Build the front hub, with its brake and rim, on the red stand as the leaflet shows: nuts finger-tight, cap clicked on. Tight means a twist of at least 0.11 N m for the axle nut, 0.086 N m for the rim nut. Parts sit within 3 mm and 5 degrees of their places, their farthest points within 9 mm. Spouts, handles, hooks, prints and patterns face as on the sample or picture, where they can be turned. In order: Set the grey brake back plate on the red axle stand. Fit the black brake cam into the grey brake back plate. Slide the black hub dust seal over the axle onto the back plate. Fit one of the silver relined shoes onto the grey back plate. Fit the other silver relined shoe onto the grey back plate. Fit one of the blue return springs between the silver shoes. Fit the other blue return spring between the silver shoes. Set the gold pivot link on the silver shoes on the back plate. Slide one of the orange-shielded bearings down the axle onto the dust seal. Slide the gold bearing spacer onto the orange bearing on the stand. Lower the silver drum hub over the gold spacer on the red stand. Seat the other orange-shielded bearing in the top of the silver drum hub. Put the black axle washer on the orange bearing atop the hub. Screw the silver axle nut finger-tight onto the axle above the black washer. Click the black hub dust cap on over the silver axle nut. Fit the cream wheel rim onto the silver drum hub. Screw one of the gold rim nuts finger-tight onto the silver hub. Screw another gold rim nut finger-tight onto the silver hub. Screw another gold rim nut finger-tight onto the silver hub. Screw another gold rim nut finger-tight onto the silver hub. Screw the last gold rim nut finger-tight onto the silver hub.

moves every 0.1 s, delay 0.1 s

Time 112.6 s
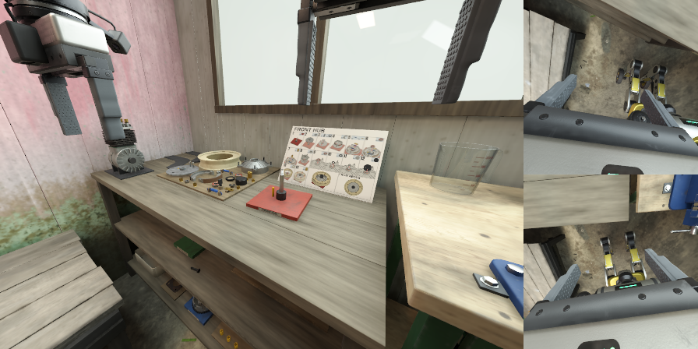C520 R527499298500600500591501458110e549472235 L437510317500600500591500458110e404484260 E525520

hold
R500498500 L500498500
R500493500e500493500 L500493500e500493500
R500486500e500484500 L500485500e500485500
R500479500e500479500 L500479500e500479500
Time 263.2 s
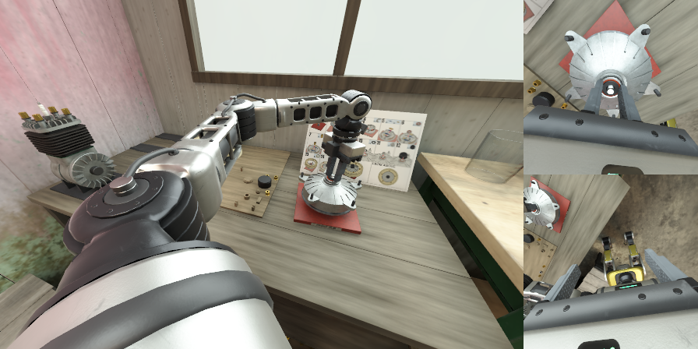C535 R562494271500600501551501414110e545467207 L557582363499600500537500407027e487532351 E560535

L501492500
L500497500
hold
hold
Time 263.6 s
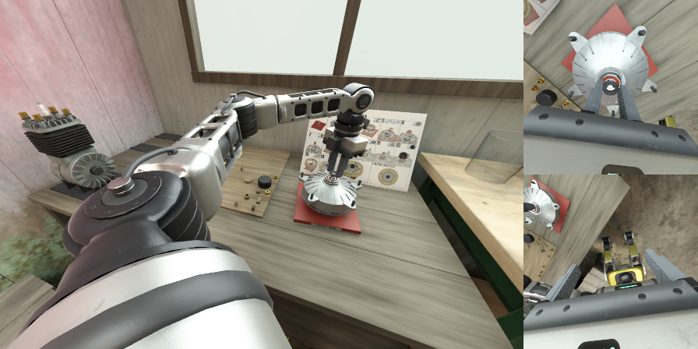C535 R562494271500600501551501414110e545467207 L558578363500600500537500407027e487531351 E560535

L499501501
L499504501499500500500
L499508501
L500510500
L500511500
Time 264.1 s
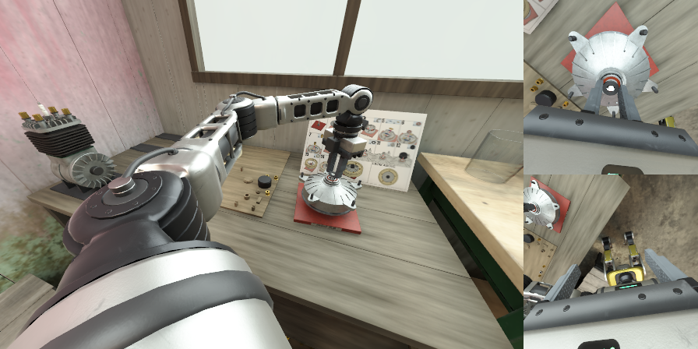C535 R562494271500600501551501414110e545467207 L557579364500600499537499407027e487532351 E560535

L500513501e499501500
L500508501
hold
hold
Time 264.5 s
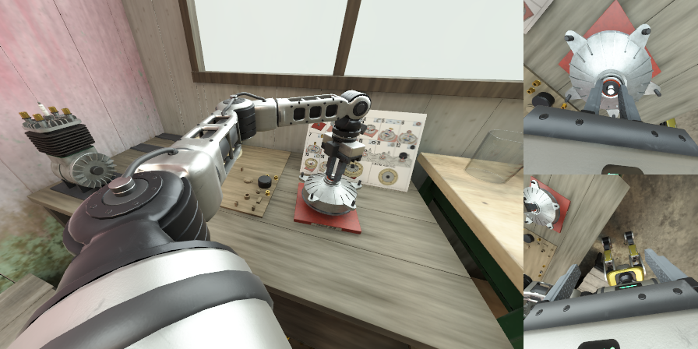C535 R562494271500600501551501414110e545467207 L558582364500600500537500407027e487532351 E560535

L500500501
L500494501
L500489501
L501487501
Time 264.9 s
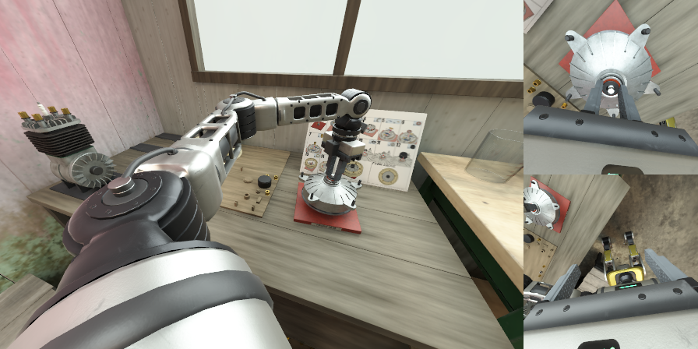C535 R562494271500600501551501414110e545467207 L557581364499600499537499407027e487532351 E560535

L501491501
hold
hold
hold
L499501498
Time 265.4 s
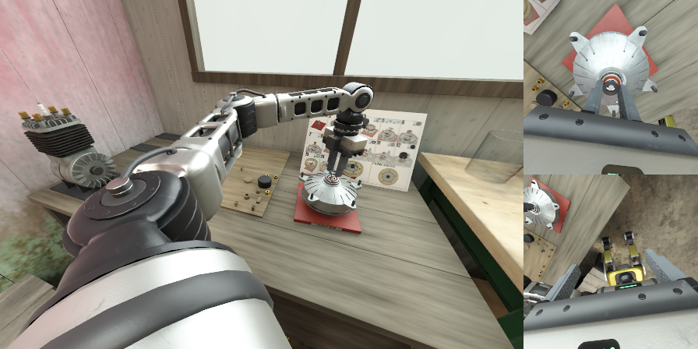C535 R562494271500600501551501414110e545467207 L558578364500600499537500407027e487530351 E560535

L498503497500500501500
L499507498
L500512499
L500513500
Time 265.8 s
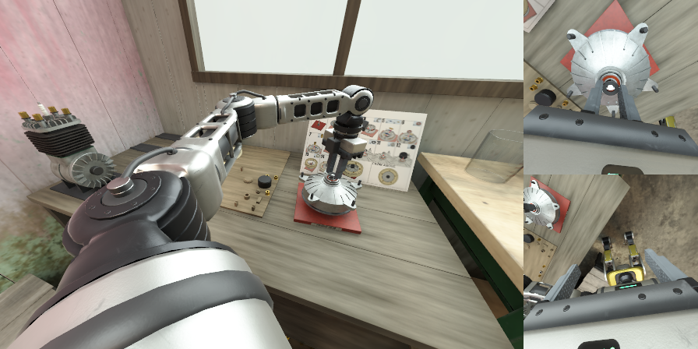C535 R562494271500600501551501414110e545467207 L557580363499600500537500407027e487531351 E560535

L499513500
L499513500
L499518500
L499523500
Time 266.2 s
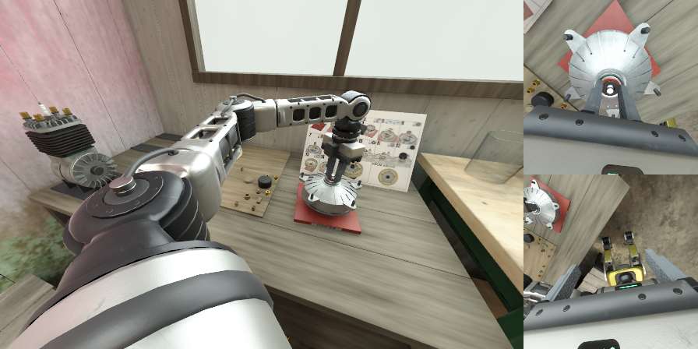C535 R562494271500600501551501414110e545467207 L558582363500600500537500407027e487532351 E560535

L499527500
L499528500
hold
hold
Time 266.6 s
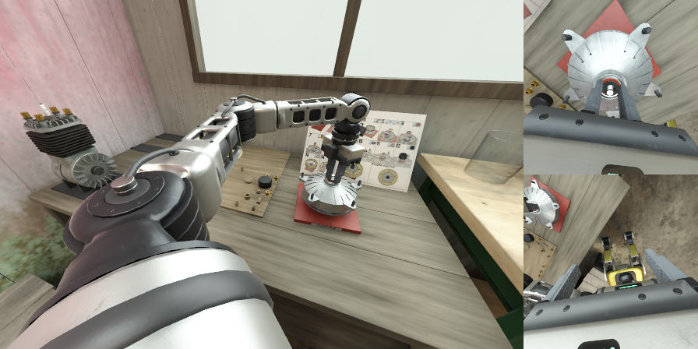C534 R562494271500600501551501414110e546467208 L558583364500600500538500407027e487533352 E560535

hold
L499517500
L499510500
L499505500
L499500500
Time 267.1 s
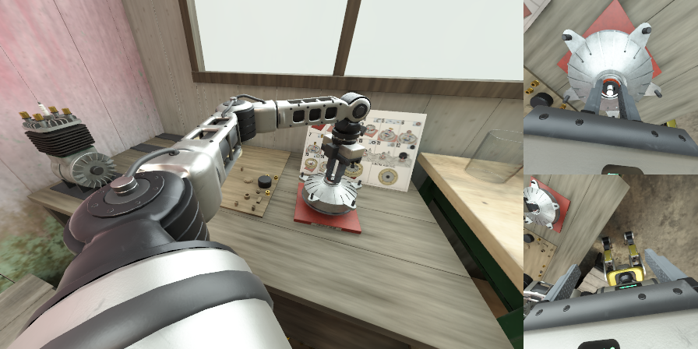C535 R562494271500600501551501414110e545467207 L558583363500600500538500407027e487533351 E560535

hold
hold
L500499500
hold
L500500500500500500510
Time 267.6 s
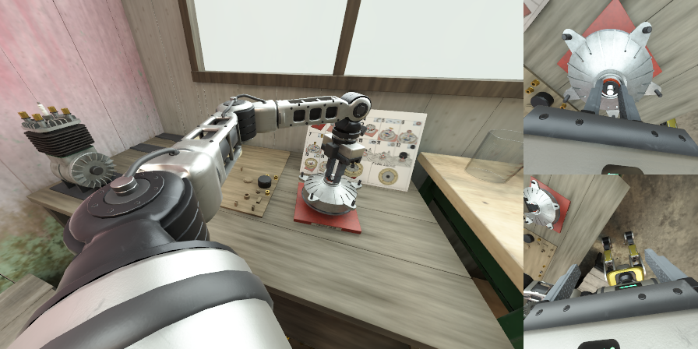C535 R562494271500600501551501414110e545467207 L557583363499600499537500407027e487533351 E560535

hold
L500499500
L500490500
L498482500e500491500
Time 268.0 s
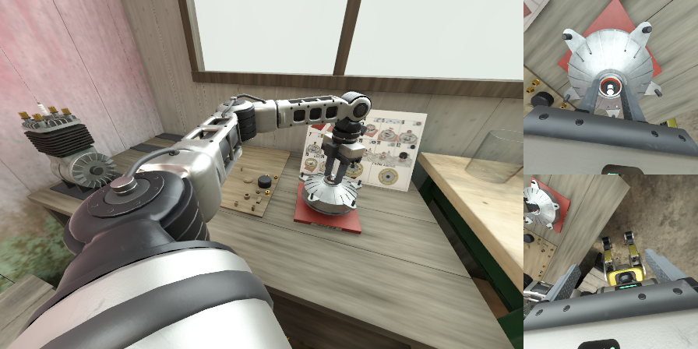C535 R562494271500600500551501414110e545467207 L557582363499600499537500407037e487533351 E560535

L490482501500497500500e492491501
L479487502500494500500e479495502
L464494505500490500500e466501503
L453498506500487500500e453501501
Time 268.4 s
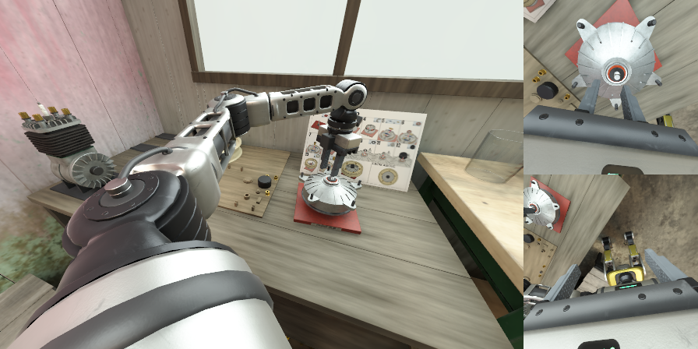C535 R562494271500600501551501414110e545467207 L553576364499600499541500409037e483530351 E560534

L447502506500485500500e448502498
L446504506500485500500e449506495
L447505506500485500500
L447507507500485500500
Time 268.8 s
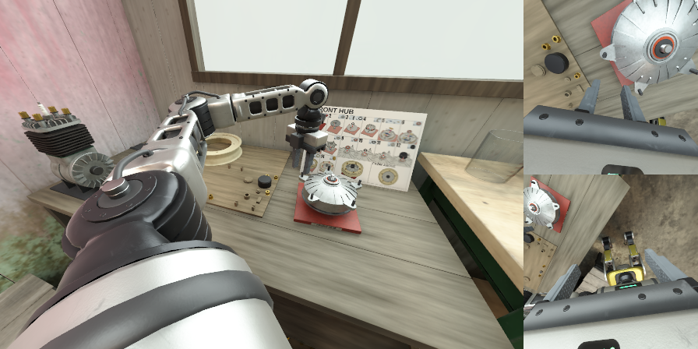C535 R562494271500600500551501414110e545467207 L529577366499600500561500421037e462532351 E560535

L447508507500485500500
L448509506500486501500
L448509506500486501500
L448511506500485500500
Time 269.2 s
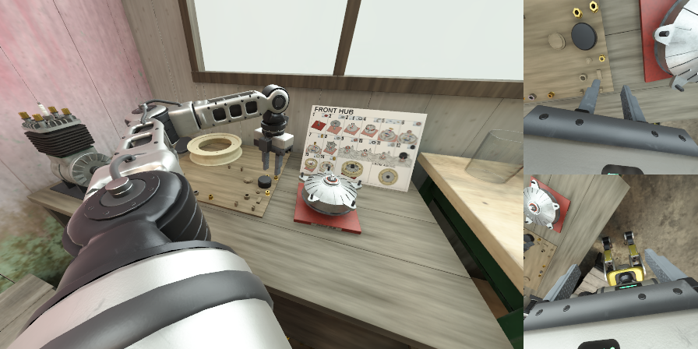C535 R562494271500600501551501414110e545467207 L506580369499600500577500436037e442534344 E560535

L448512506500485500500
L449513506500486500500e467505473
L449514506500486501500e470506473
L449515506500486500500e473505473
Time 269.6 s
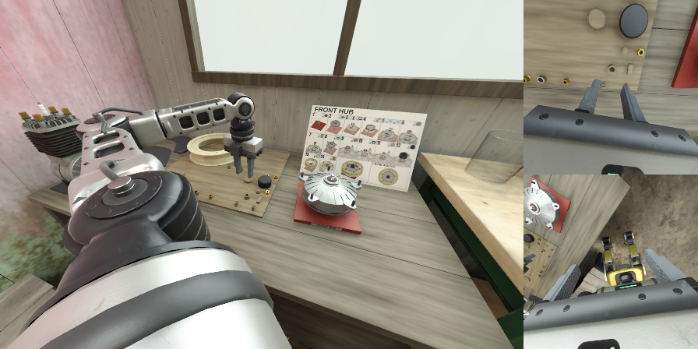C535 R562494271500600501551501414110e545466207 L484585372500600500589500454037e426536333 E560535

L449516506500486500500e476504473
L450517506500486501500e479504474
L451518506500486501500
L451519506500486500500
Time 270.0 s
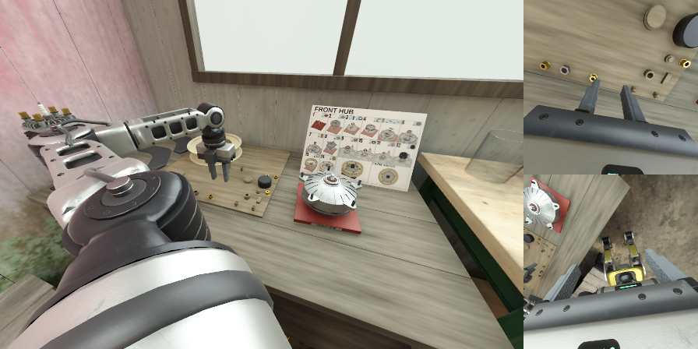C535 R562494271500600500551501414110e545467207 L463592374500600500597500474037e415538322 E560535

L452519506500487500500
L457518505501488500500
L467514504501491501500
L477510503500494501500
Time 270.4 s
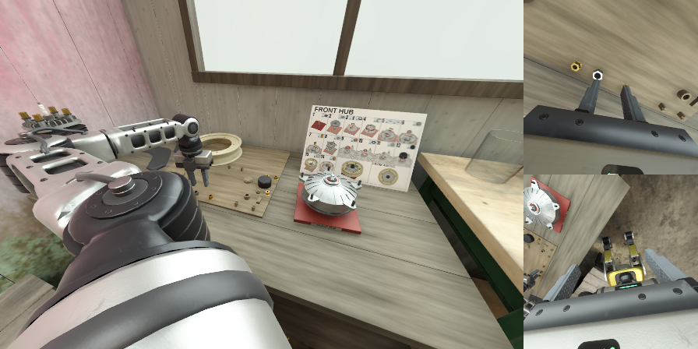C535 R562494271500600501551501414110e545467207 L443600376500600500600500492037e410539314 E560535

L489505502500497500500e499503498
L496502500e499503498
Le500502500
hold
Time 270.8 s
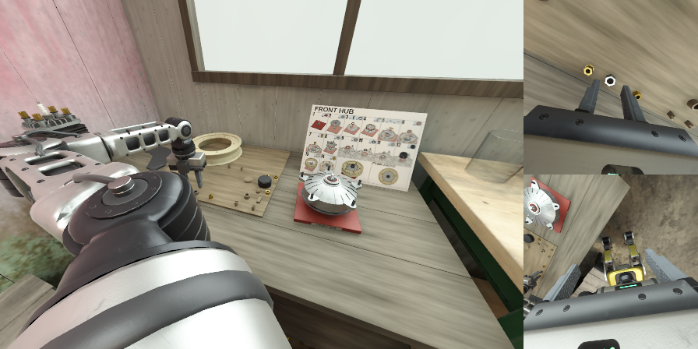C535 R562493271500600501551501414110e545467207 L439602377500600500600500496037e409539312 E560535

L501502500500499500500
L500510500500497500500
L499517501500496500500
L499519501500497500500
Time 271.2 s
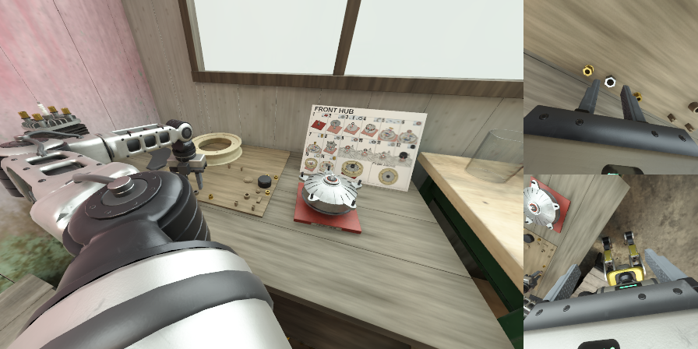C535 R562493271500600501551501414110e545467207 L439604377499600500600501499037e409539312 E560535

L500516500
L500509500
hold
hold
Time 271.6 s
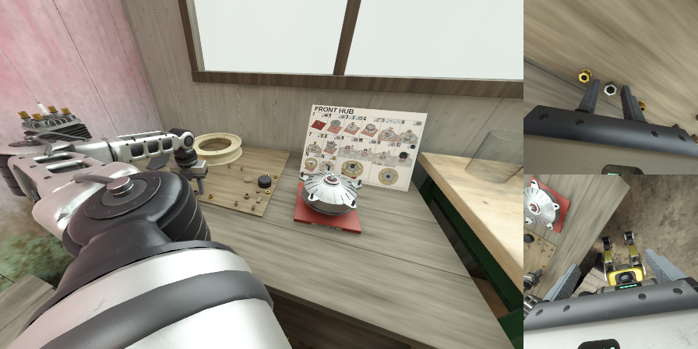C535 R562494271500600501551501414110e545467207 L439610377500600500600500501037e410540313 E560535

L500500500500500500463
hold
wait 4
L500499500
L500493500
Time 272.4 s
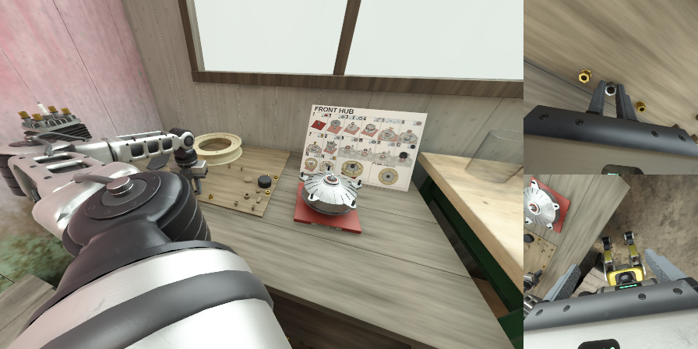C535 R562494271500600501551501414110e545467207 L439610377500600500600500501018e410540313 E560535

L501485499500499500500
L509481499500497500500
L520479497500495500500e502501503
L534479496500492500500
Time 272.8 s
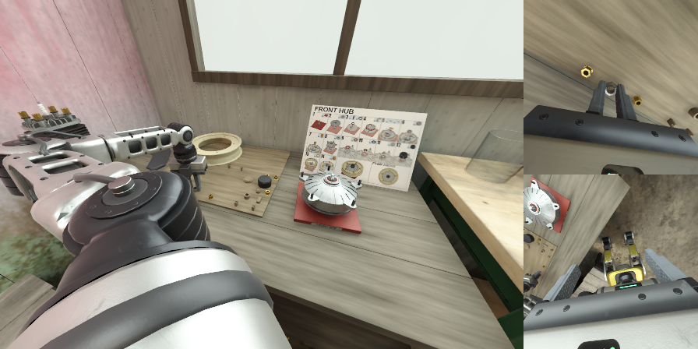C535 R562493271500600501551501414110e545467207 L440605377500600500600500503018e410539313 E560535

L544478495500489500500
L550479494500487500500
L551480494500487499500
L551481494500487499500
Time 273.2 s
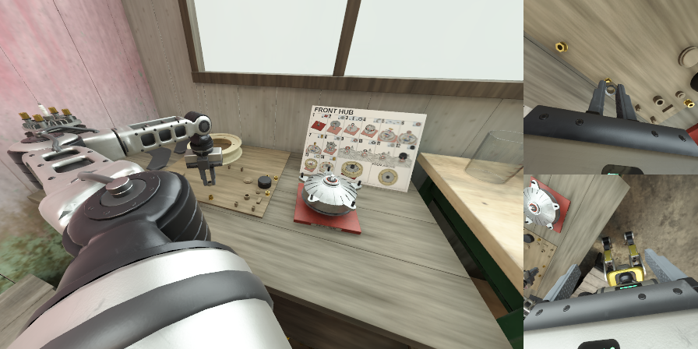C535 R562494271500600501551501414110e545466207 L457596375499600500598501518018e413539318 E560535

L551482494500487500500e522501527
L552483494500486500500
L552484494500486500500
L552485494500486499500
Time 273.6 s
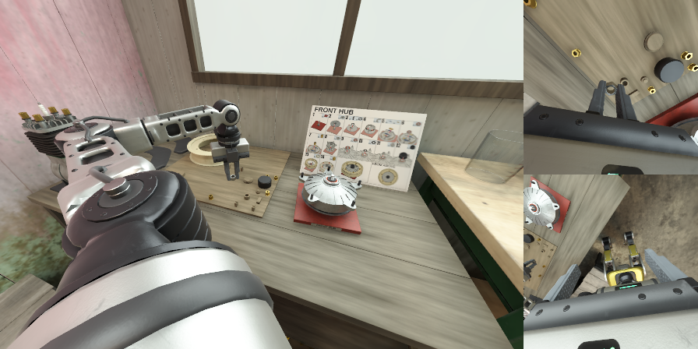C535 R562494271500600501551500414110e545466207 L479588372499600501593500536018e422538329 E560535

L553485494500486499500
L553487494500486500500
L553488493500486500500
L553489494500486499500
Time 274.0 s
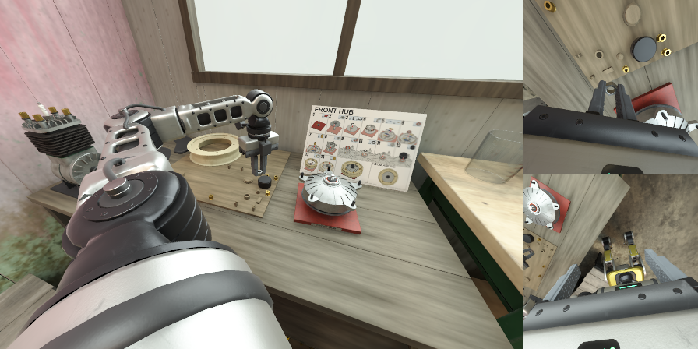C535 R562494271500600501551500414110e545466207 L502582370499600500584501554018e436535341 E560535

L553490494500486499500
L554492494500486500500
L554493493500486500500
L554494493500486499500e548491508
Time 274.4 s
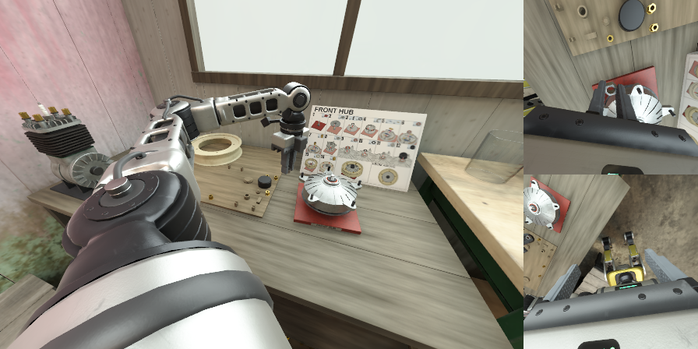C535 R562494271500600501551500414110e545466207 L522578367499600500573501569018e456533349 E560535

L553495494500486499500
L551497495501487500500
L547502494501488500500
L534506496500491499500
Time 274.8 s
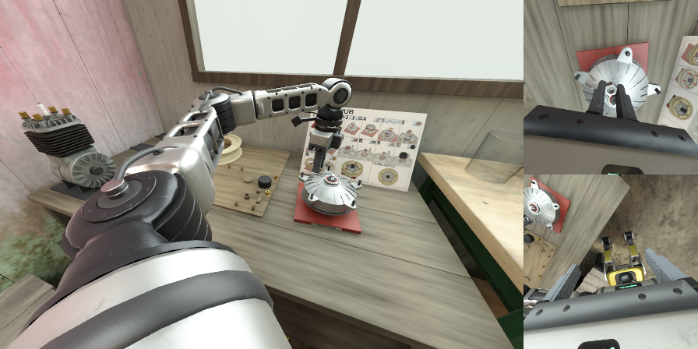C535 R562494271500600501551500414110e545467207 L544575365499600500557501582018e477529352 E560535

L520508498500495499500
L508506500
L503502500
hold
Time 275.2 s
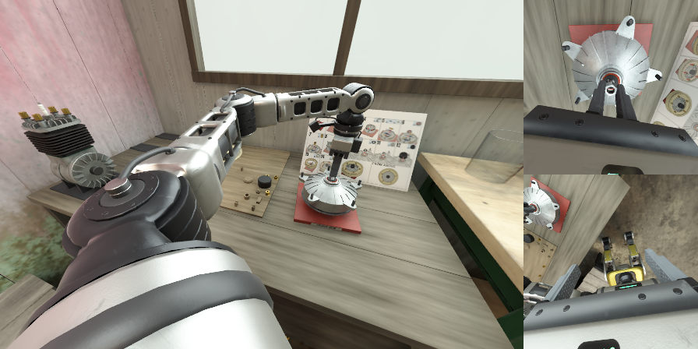C535 R562494271500600501551500414110e545467207 L557578363499600500547500588018e487530351 E560535

hold
L498500500
L498501501500499499500
L499504501
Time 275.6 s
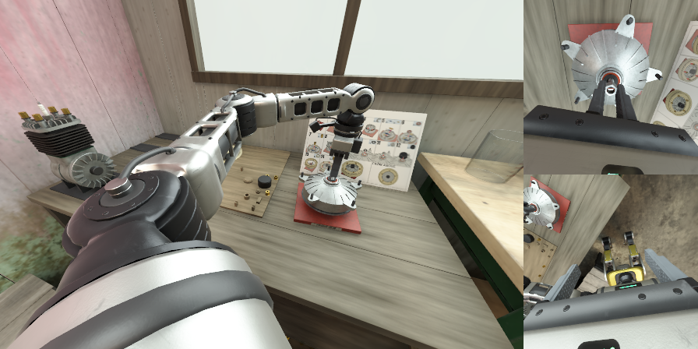C535 R562494271500600501551501414110e545467207 L557578363499600500548500588018e487530351 E560535

L499508500500504500500
L499507500500524500500
L500503500500544500500
L500502500500554500500e500499500
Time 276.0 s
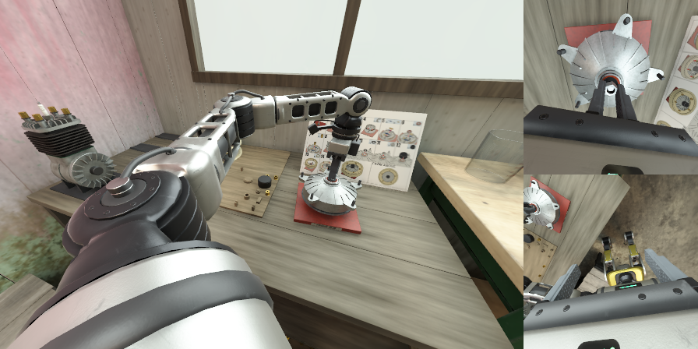C535 R562494271500600501551501414110e545467207 L557580363500600500559500581018e486531351 E560535

L500502500500557500500
L500501500501558501500
L500501500501557501500
L500501500500557500500e500499500
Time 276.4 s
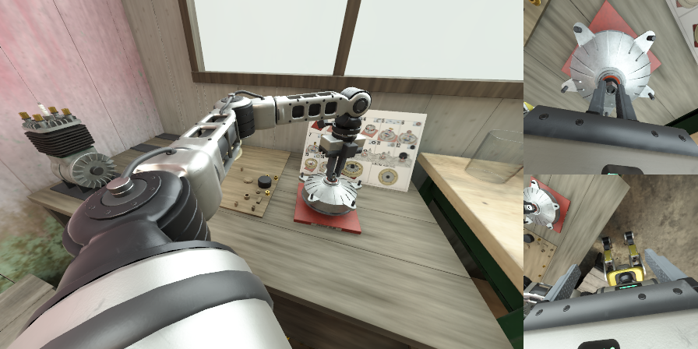C535 R562494271500600501551501414110e545467207 L557580363500600500599500514018e486531351 E560535

L499501500500557500500
L499501500500557500500
L499501500500557501500
L500501500500557501500e499499499
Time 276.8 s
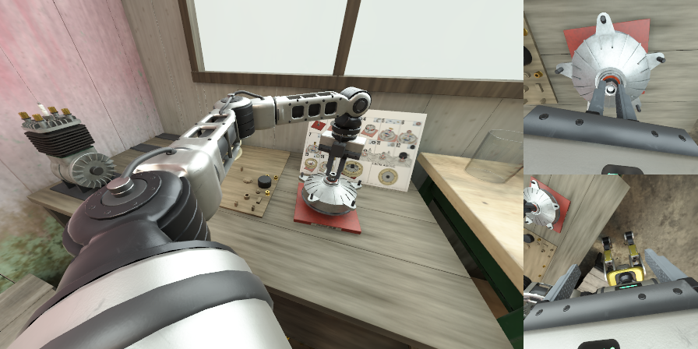C535 R562494271500600501551501414110e545467207 L557580363500600500577500436018e486531351 E560535

Re500500500 L499501500500557501500
L499501500501557501500
L499501500501557500500
L499501500500556501500
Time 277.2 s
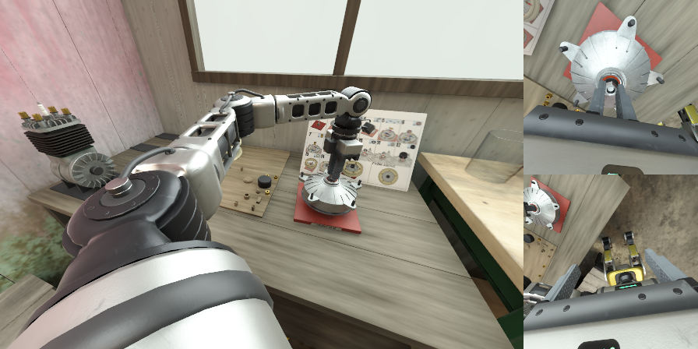C535 R562494271500600501551501414110e545467207 L557580363500600500504500400018e486531351 E560534

L499501500500556501500
L499501500501557500500
L499501500501557500500
L499501500501557501500e501499500
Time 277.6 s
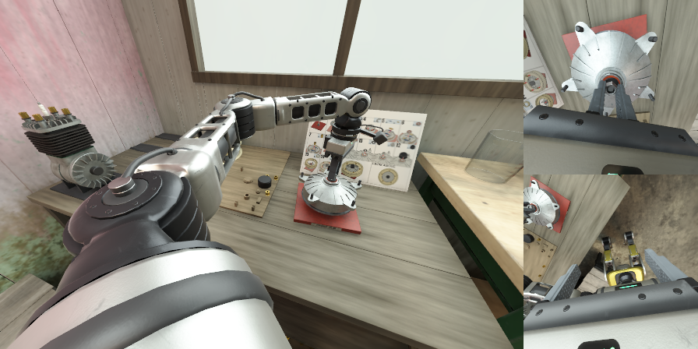C535 R562494271500600501551501414110e545467207 L557580363500600500429500429018e486532351 E560535

L499501500501557501500
L500501500501557500500
L499501500500557500500e499499500
L500501500500557501500
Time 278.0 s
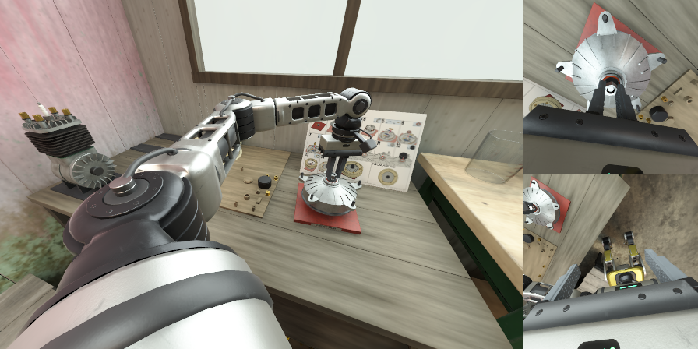C535 R562494271500600501551501414110e545466207 L557581363500600500400500505018e486532351 E560535

L500500500501557501500
L500500500500557500500
L500500500500553500500
L500500500500533500500e500497500
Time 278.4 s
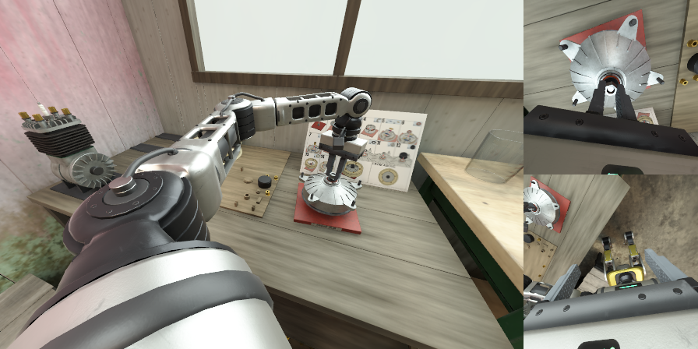C535 R562494271500600501551501414110e545467207 L557580363500600500436500577018e486532351 E560535

L500500500500513500500
hold
hold
L500500500500499500510
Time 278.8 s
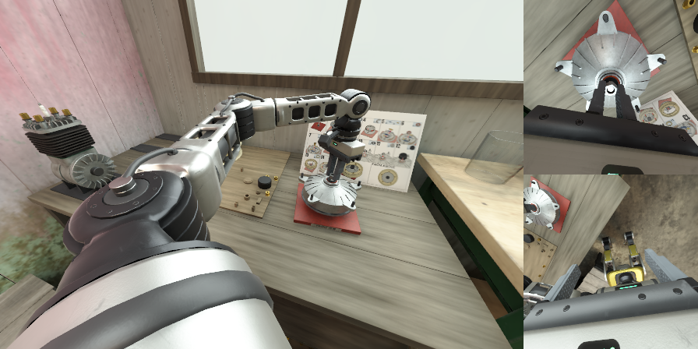C535 R562495271500600501551501414110e545466207 L557581363500600500462500593018e486532351 E560534

L500500500500499500509
L500500500500496500500
L500500500500477500500
L500500500500456500500
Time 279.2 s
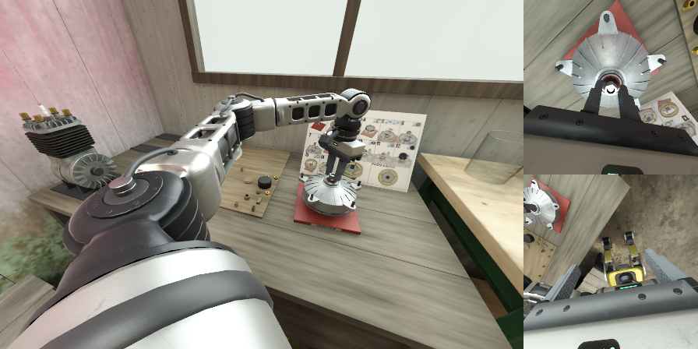C535 R562495271500600501551501414110e545466207 L557581363500600500460500592027e486532351 E560535

L500500500500445500500
L500500500500443500500e501499500
L500500500500443500500
L500500500500443500500
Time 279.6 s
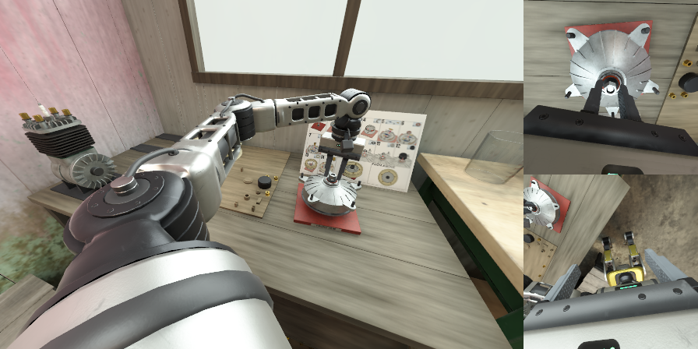C535 R562495271500600501551501414110e545466207 L557581363500600500409500542027e486533351 E560535

L500500500500443500500e501499500
Re500504502 L500500500500443500500
L500500500500443500500e500498500
Re500502501 L500500500500442500500
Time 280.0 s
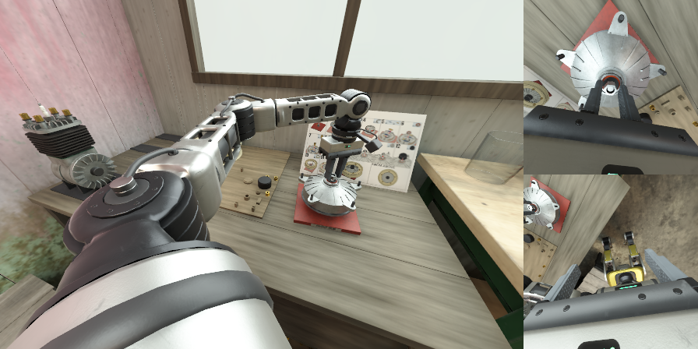C535 R562494271500600501551501414110e545466207 L557581363500600500408500461027e486532351 E560534

L500499500500442499500
L500500500500443500500e500500500
L500500500500443500500
L500500500500443500500
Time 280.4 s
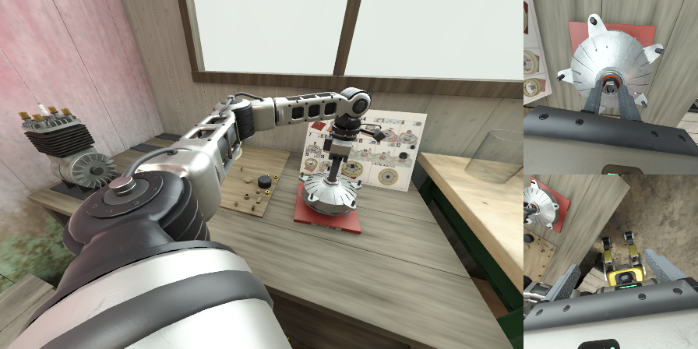C535 R562494271500600500551500414110e545466207 L557581363500600500467500405027e486532351 E560535

L500500500500443500500e498498499
Re500504501 L500500500500443500500
L500499500500443500500
L500499500500443499500
